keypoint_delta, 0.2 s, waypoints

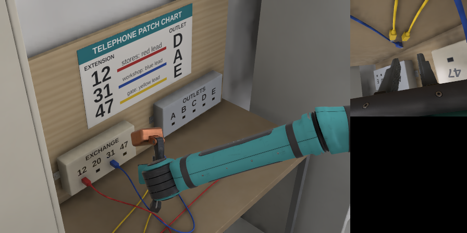R -53 874 967, -10 58 81, -99 0 -12, 31. Camera 955, 0 58 81, 100 0 0

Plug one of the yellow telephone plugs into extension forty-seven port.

R497518519498503499498503498
